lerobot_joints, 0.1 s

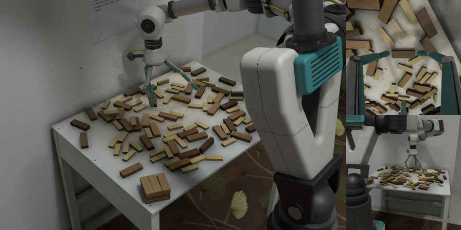R joints 101 36 -104 64 -88 75 -78, 705 -233 25, -5 -5 -100, 29 -96 3, 145, tips 0 -49 200, 43 25 200, -119 69 177. Torso joints 141. Base. Camera -222 681 881, 55 -59 -59, -73 -69 1
{"j1.pos": 100.9, "j2.pos": 36.2, "j3.pos": -104.3, "j4.pos": 64.2, "j5.pos": -88.4, "j6.pos": 75.3, "j7.pos": -77.9, "grip.pos": 83, "thumb_x.pos": 0.0, "thumb_y.pos": -49.3, "thumb_z.pos": 199.6, "index_x.pos": 43.0, "index_y.pos": 24.8, "index_z.pos": 199.6, "middle_x.pos": -119.2, "middle_y.pos": 69.3, "middle_z.pos": 177.0, "t1.pos": 141.1, "forward.pos": 0.0, "left.pos": 0.0, "turn_left.pos": 0.0}

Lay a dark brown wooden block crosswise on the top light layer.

{"j1.pos": 100.0, "j2.pos": 36.0, "j3.pos": -104.4, "j4.pos": 63.7, "j5.pos": -88.7, "j6.pos": 74.4, "j7.pos": -78.0, "grip.pos": 83, "thumb_x.pos": 0.0, "thumb_y.pos": -49.0, "thumb_z.pos": 199.6, "index_x.pos": 42.9, "index_y.pos": 24.4, "index_z.pos": 199.6, "middle_x.pos": -119.0, "middle_y.pos": 69.3, "middle_z.pos": 177.1, "t1.pos": 141.1, "forward.pos": 0.0, "left.pos": 0.1, "turn_left.pos": 0.0}
